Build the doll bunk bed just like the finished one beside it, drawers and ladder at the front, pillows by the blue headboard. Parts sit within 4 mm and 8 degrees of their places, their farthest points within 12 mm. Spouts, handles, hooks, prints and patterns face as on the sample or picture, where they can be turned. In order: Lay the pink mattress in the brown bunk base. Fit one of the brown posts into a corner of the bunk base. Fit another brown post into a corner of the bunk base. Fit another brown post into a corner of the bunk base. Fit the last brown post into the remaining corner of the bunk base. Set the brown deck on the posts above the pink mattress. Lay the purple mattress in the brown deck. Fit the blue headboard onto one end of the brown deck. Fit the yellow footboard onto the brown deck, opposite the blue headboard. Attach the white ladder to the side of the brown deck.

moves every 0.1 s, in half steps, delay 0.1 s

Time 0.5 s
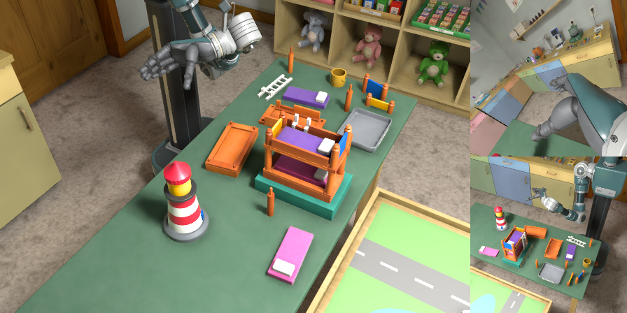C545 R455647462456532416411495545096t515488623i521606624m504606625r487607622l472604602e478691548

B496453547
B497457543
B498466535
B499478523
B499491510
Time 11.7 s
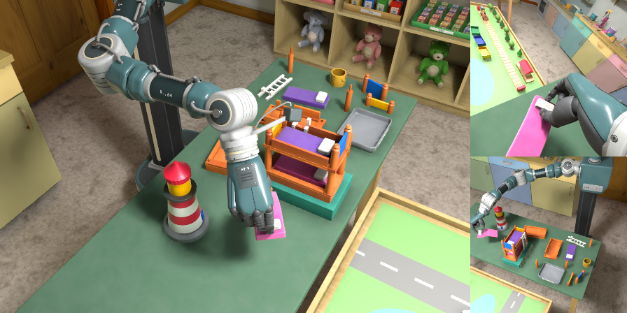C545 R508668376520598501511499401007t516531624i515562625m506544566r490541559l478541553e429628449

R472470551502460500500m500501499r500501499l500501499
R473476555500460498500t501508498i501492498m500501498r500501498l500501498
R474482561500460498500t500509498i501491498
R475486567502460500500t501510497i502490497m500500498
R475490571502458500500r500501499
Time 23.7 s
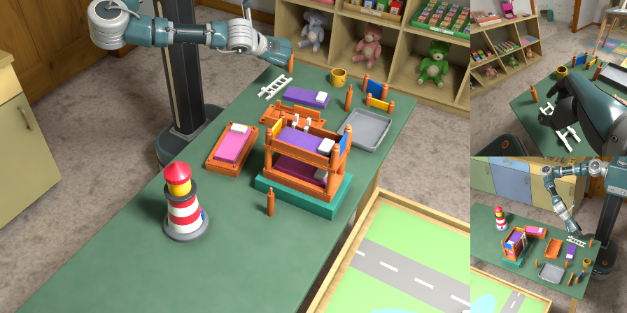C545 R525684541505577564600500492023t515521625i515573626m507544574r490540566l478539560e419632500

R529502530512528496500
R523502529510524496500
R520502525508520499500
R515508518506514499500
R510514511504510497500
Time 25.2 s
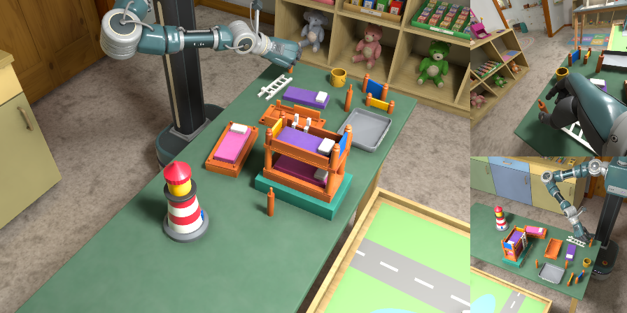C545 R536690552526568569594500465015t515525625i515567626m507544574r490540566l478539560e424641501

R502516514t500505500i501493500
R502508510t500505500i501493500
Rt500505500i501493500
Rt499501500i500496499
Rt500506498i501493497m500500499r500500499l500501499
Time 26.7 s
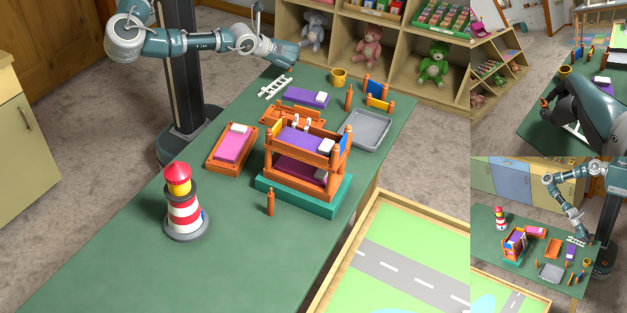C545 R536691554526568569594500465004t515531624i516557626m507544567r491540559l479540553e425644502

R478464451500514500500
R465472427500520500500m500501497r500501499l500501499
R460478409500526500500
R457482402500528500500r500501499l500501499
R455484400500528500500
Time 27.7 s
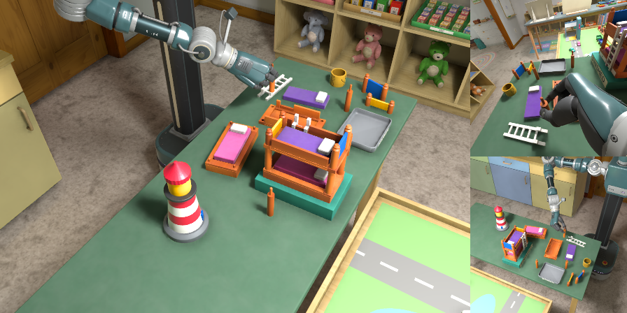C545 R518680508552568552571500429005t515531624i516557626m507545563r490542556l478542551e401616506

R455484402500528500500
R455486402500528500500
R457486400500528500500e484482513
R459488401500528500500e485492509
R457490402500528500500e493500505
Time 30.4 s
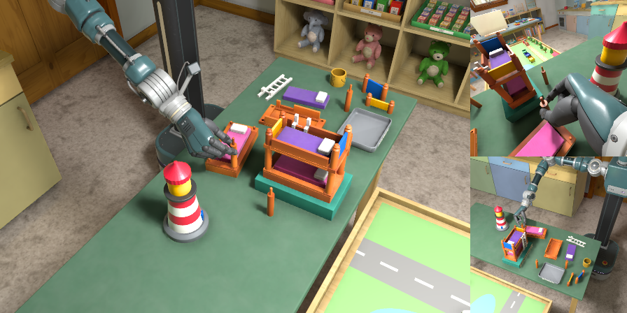C545 R491685442572569512516500401005t516531624i516557626m507545563r490542556l478542551e399612508

hold
hold
Rt502521493i503480491m500500501l501499501
Rt504533485i506469482r500501501
Rt504538481i506464478r500501500
Rt504538481i505464478
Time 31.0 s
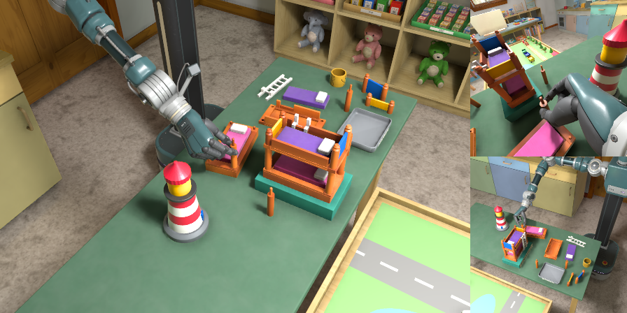C545 R491686442571569512516501401004t516532624i519556626m507545563r490542557l479541552e399612508

Rt505538481m500500499l500501499
hold
hold
R503498504t503524491i504476489
R501498504t501504499i501496499
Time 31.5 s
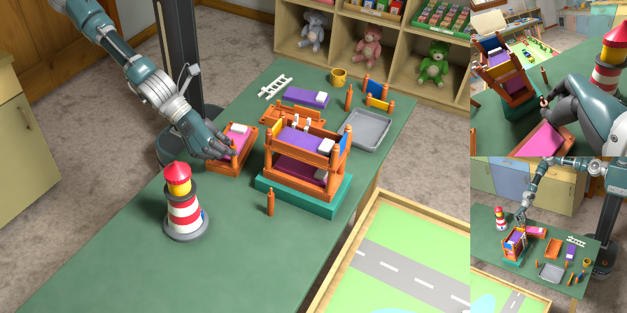C545 R491686442572569512516501401003t515533624i517556626m507545563r490543556l478542551e399612508

R501498504t500499500i500501500m500500501
Rt500499500i500501500
R505494507501498504500t500499500i500501500
R505490507499498508500t500498499i500502499
R505488505498500511500t499494500i499509499m500500502r500499502l500498502
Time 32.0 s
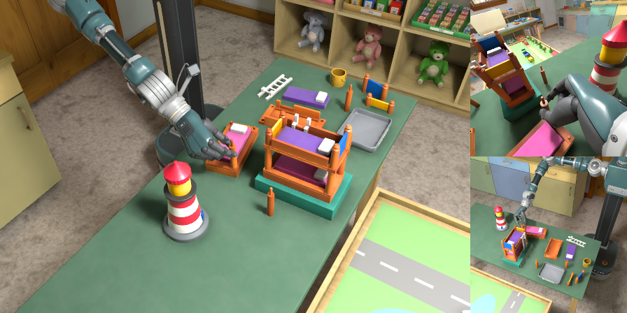C545 R490686442571569513517501401007t516530624i517559626m507545564r490543556l478542551e399612508

R505488505496502511500t499489500i498515499r500497504l500499503
R505486505496502511500t500486500i499517500m500498505r500498506l500499504
R505480507495502519500t500484500i499516500m499500506r500500504l500499502
R506474509495500529500t500490500m499500506r500500503l501498504
R505470507494500536500t500495500m500500505r500500502
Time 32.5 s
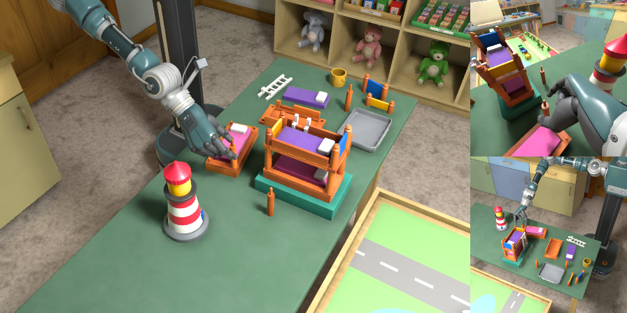C545 R491683442562577511517501401031t515515624i515578625m507544569r490541562l478540555e398611508

R505470507494500537500r500500502l501499503
R507470507492500538500r500500502l500500502
R507470505492500538500m500500501r500500502
R508474501494500537500
R507478493494500536500
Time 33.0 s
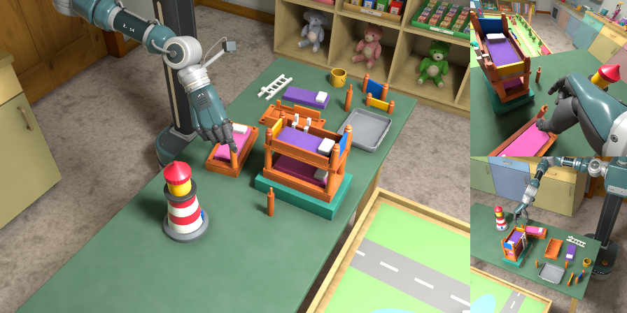C545 R492676443533594505516500401038t515510624i515583625m507544574r490541565l479539559e401613506

R509486480493500534500e546526474
R511494470495500531500e553524475
R511496468496500525500
R508500474497500521500
R504498485
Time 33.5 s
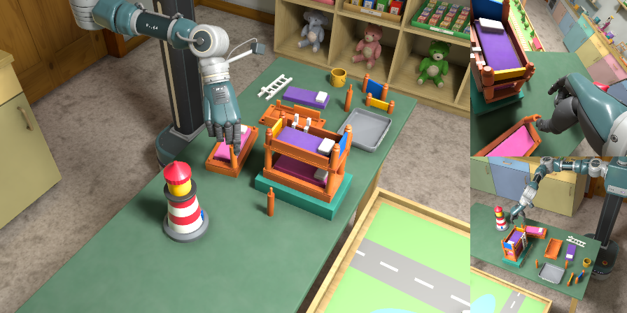C545 R493673436505600501516500401038t515510624i515583625m506544574r490541566l479539559e413619501

R501498496499500504500
hold
R499500504498500500500
R501500504
hold
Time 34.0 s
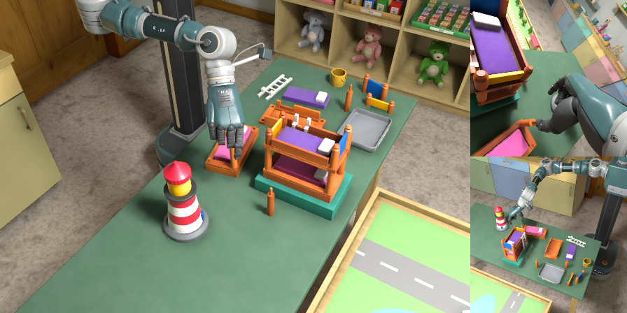C545 R493673434500600500516500401038t515510624i515583625m506544574r490541566l479539559e416621499

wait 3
R498496502
hold
hold
R500498502
hold
R500502502
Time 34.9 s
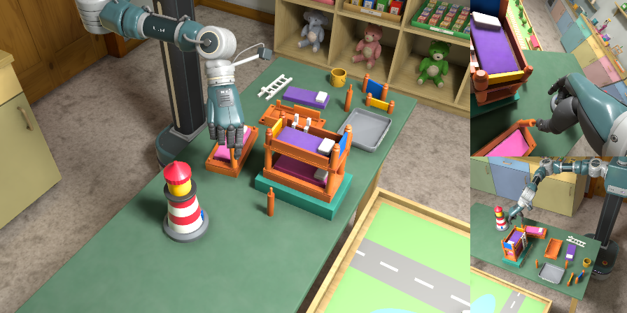C545 R493673434500600500516500401038t515510624i515583625m506544574r490541566l479539559e416621499

R500508502
R498514502
R500516502502500502500
R501518504
R503520506
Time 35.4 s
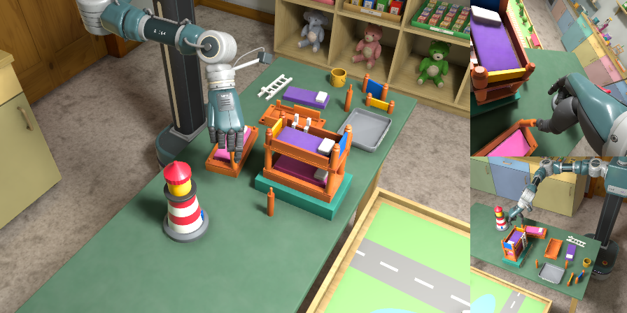C545 R493676433499600501516501401038t515510624i515583625m506544574r490541566l479539559e416621499

R501522504500500502500
R501528504t500501501
R499532504
R499532504
R498522502
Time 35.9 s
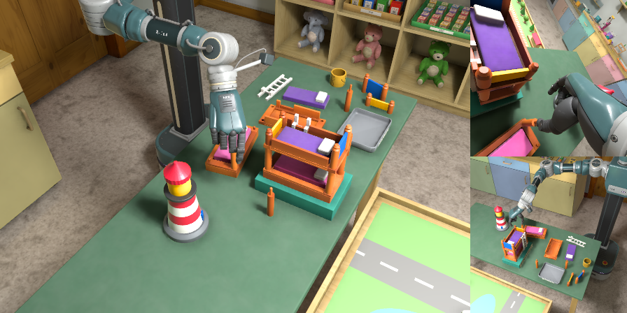C545 R494677434500600502516502401037t514511624i515583625m506544574r490541566l479539559e418622499

R498498500496500501500
R500480498494500499500t501499501
R500480500
hold
hold
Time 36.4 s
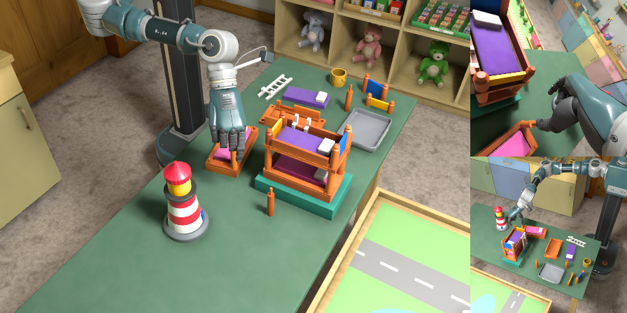C545 R494675433500600501516501401038t515510625i515583625m506544574r490541566l479539559e417622499

hold
R499480504t500503499i500495500
R502466512500500498500t500508499
R510470535501500492500t500510500i500495500
R518488560502500488500t499504500i500495500
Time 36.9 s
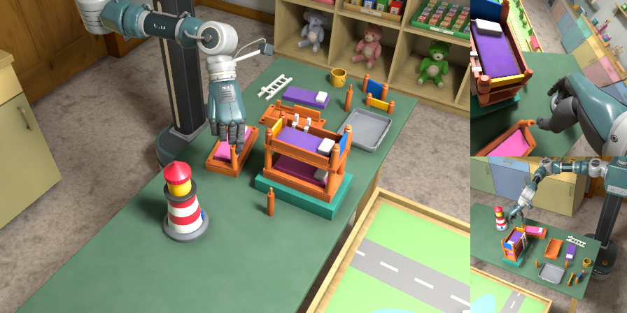C545 R494670435501600500516500401031t515515624i515579625m506544574r490541566l479539559e416621499

R526500581503500483500t500503500i500495500
R534506594503500479500t500502500i501496500
R541512599504500477500t501514498i502486498m500500498r500500498l500501499
R549516599504500477500t500501500i500498500m499500500r500499500l500500501
R554516594504500477500t501510498i501490498m500500499r500500499l500500499
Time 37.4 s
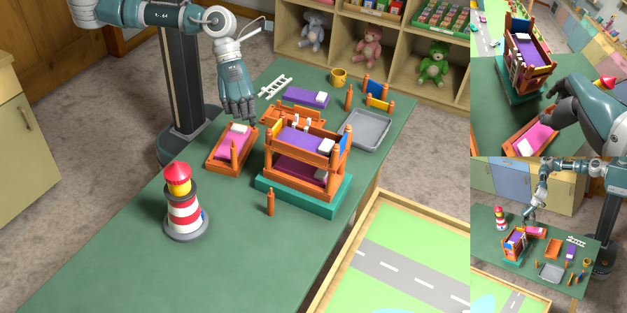C545 R504671457518598503516500401015t515526624i516567624m506544573r490541565l478539559e410619502

R560516593504500475500t500494501i499506501m500500501r500500501l500500501
R565518588506500475500
R571518583506500475500e531522489
R576518577504500475500
R581516572504500473500
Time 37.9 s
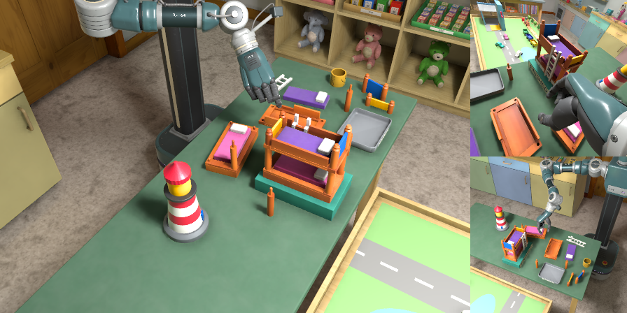C545 R522676480540591507516500401022t515521624i515572625m506544574r490540566l478539560e414623500

R585520569504500475500
R589518562504500475500
R592516554504500475500
R593516547504500475500
R588516540502500477500e566548507
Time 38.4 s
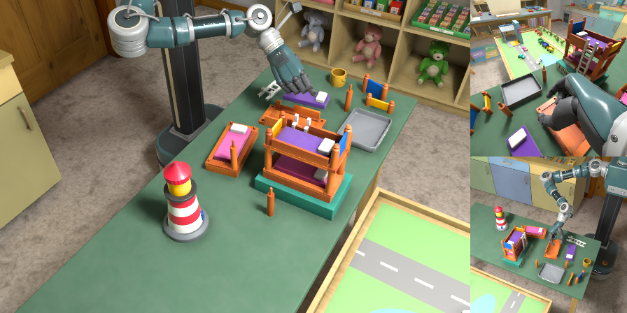C545 R546680496560580510516500401022t515521625i515572625m506544574r490540566l478539560e430637498

R581516533503500481500
R569512525504500485500
R556512521502500488500
R539514514500500490500
R522518509501500494500
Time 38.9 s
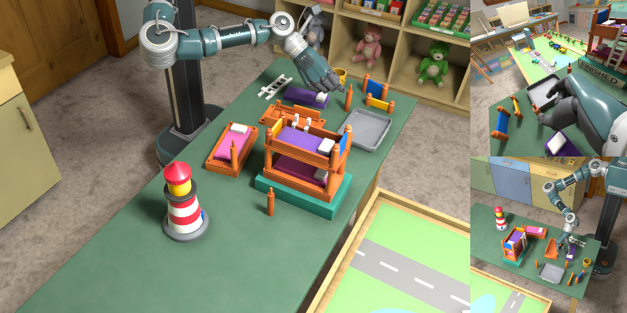C545 R566684503571570512516500401022t515521625i515572625m506544574r490540566l478539560e446648501

R509514505
hold
hold
hold
R507510505t500506500i500495500
R513524506498500498500
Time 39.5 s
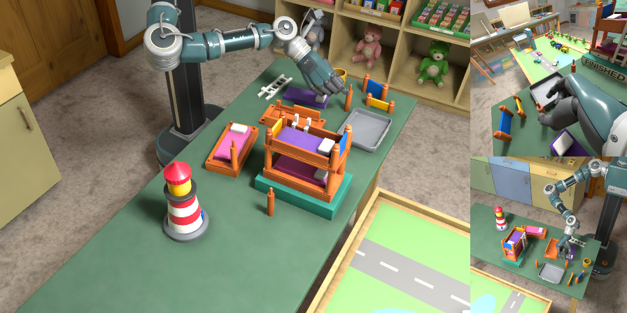C545 R568686503572568512516500401022t515521625i515572625m506544574r490540566l478539560e448651502

R517530507t500506500i500495500
R517526505t500505500i500495500
R515520506t500504500i500495500
R509514505t499504500i500495500
R505508503t499504500i500495500
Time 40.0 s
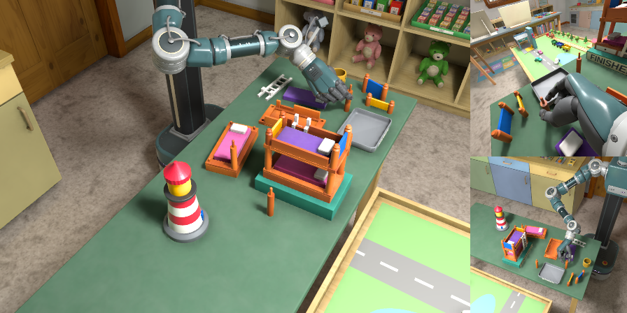C545 R572693504572568512517500401009t516529625i516564626m506544574r490540566l478539560e452655505

Rt499505500i500495500
Rt500505500i500494500
Rt500502499i500497499
Rt501506498i501493498m500500499r500500499l501500499
Rt501510496i502490496m500500497r500500497l501500497
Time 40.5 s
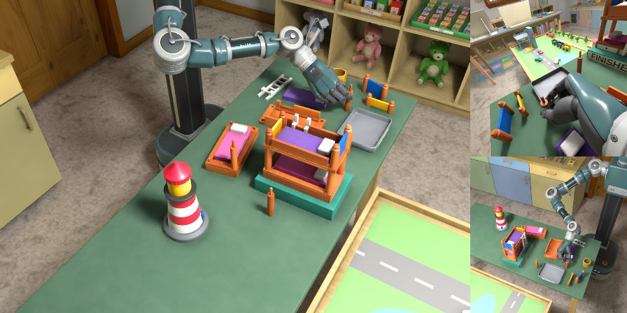C545 R572694504572568512517500401005t515532625i515560626m506544574r490540566l478539560e453656505

Rt501512496i502489496
Rt501513496i502488496m500500497r500500497l501500497
Rm500500497r500500497l501500498
Rm500500497l500500498
R498494502t502512497m500500497r500500497l500500498
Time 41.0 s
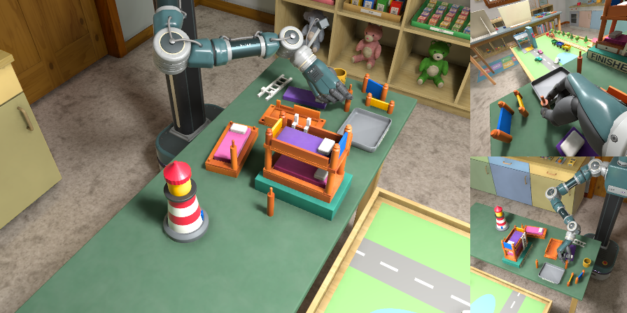C545 R572694504572568512516500401003t515534624i516559626m506544570r491540561l479539556e453656505

R498480502e501484492
R496464501m500500497r499501497l500501498
R476454492
R451456484
R424458472m500500497r500501498l500501498
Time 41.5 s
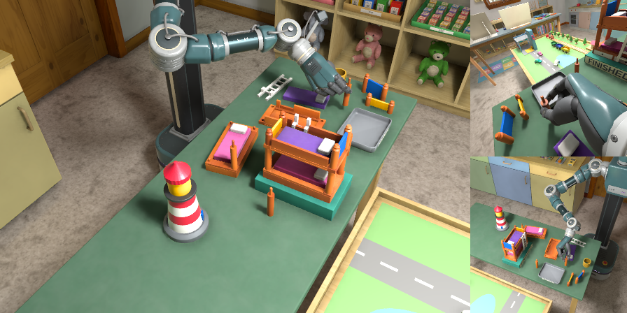C545 R569686503572568512516500401003t515534624i516559626m507544566r490541558l479540553e451652503

R407464467
R398470462e396438487
R396478463m500501499r500502499e393430493
R394488461
R394496461
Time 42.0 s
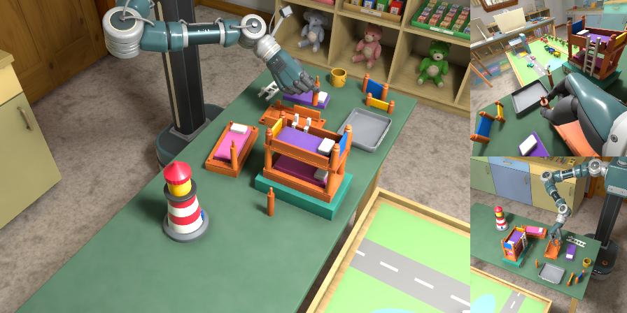C545 R544679493573568512516500401003t515534624i516559626m507545563r490543556l478541551e427638500

R394498461
R396498461
R403500464500500502500
R412502468
R425504474
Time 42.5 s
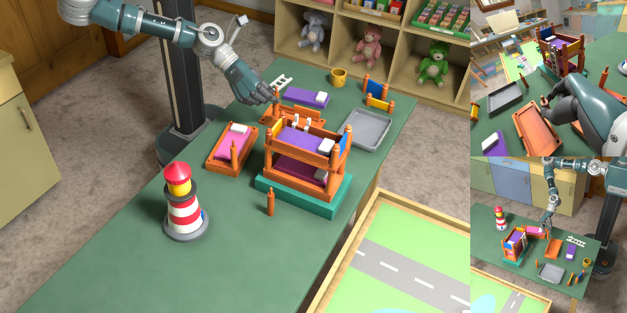C545 R517679483572568512516500401004t515534624i516559626m507545563r490543555l478541551e403618505

R439506478
R459512487
R476518492
R491514497
hold
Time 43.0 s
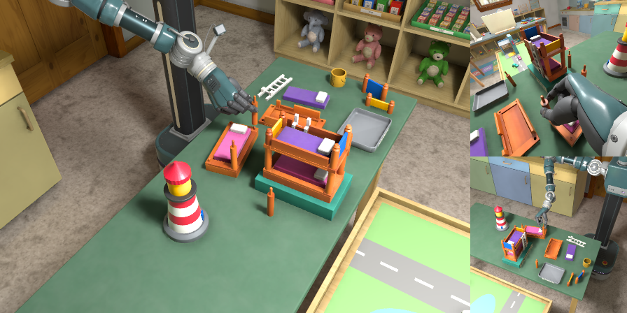C545 R505682478572569512516500401004t515534624i516559626m507545563r490543555l478541551e397608510

hold
hold
R501500504
R501504504
R501506504
R501508504
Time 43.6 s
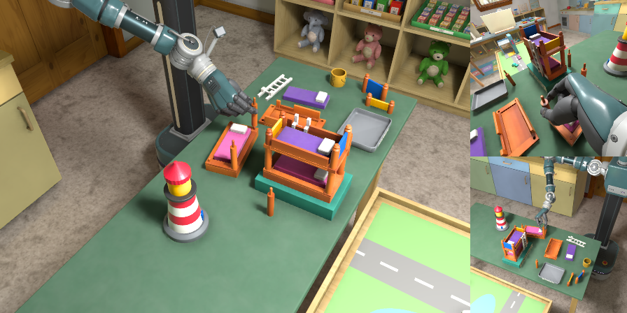C545 R505683478572569512516500401004t515534624i516559626m507545563r490543555l478541551e397609509

R498510502
R498510502
R500506502
hold
hold
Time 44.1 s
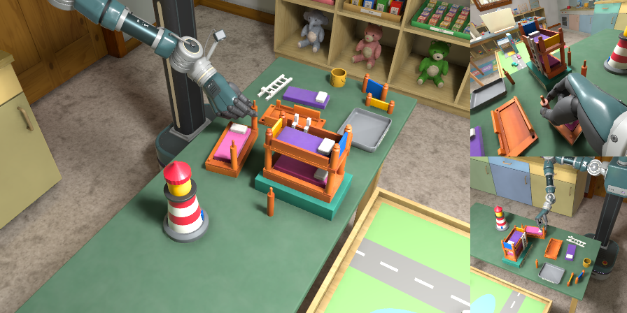C545 R505686478572568512516500401004t515534624i516559626m507545563r490543555l478541551e398610509

hold
R500498502t501506498i501494498
R500496502t499500500i500499500
Rt500499500i500501500
R500496502498500502500t500499500i500502500
R502488502498500511500t501498500i500502500
R504478501495500521500t500497500i499503500
R505472503495500529500t500492500i499508500m500499504r500498504l500500502
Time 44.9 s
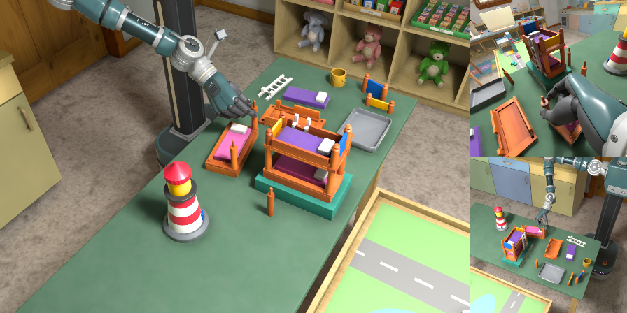C545 R505685478570571512516500401007t515531625i516562626m507545563r490543555l478541551e397610509

R505470505496500535500t500488500i500513500l500499503
R505470505494500537500t500484500i500516500m500499508r500498507l501498506
R507470507494500539500t500486500i500514500
R507470505494500537500m500500506r500500503l500500503
R507472505494498537500r500500502l500500502
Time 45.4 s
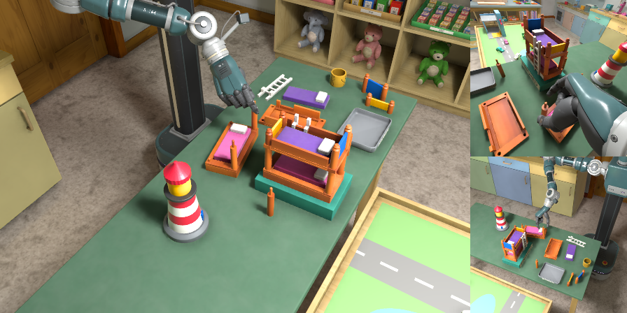C545 R505678478545589507516500401032t515514625i515579626m507544570r490541562l479539556e400612507

R508474499494498537500m500500503r500500502l500500502
R509478490494500537500
R510488476496500535500r500500502e559542478
R511496468495500531500
R509498468496500523500
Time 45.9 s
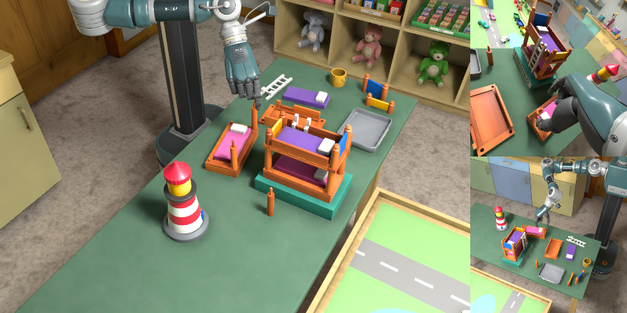C545 R506673475513599503516501401038t515510625i515583626m507544574r490541565l478539559e412624501

R506500477497500517500
R502498488498500511500
hold
hold
hold
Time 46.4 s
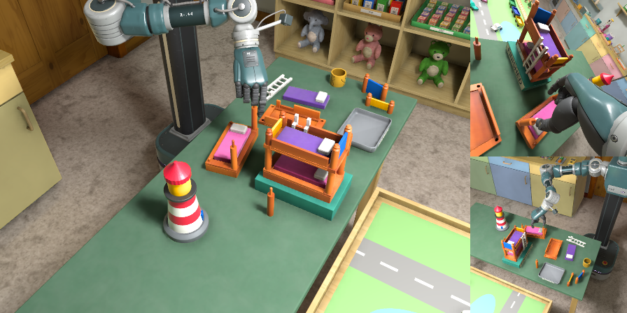C545 R507673469499600501517501401038t515510625i515583626m507544574r490541566l478539559e420629499

R502502500498502498500
R502506498496502499500
R502510498
R500510500
R499514504
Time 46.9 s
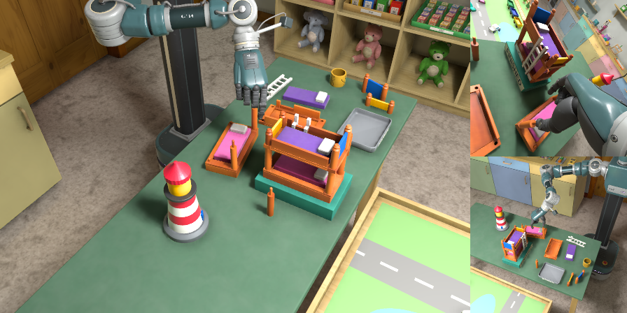C545 R508674469500600499516499401038t515510625i515583626m507544574r490541566l478539559e420629499

R499516506500498502500
R499520506
R499520504502500502500
R497526507
R497532507
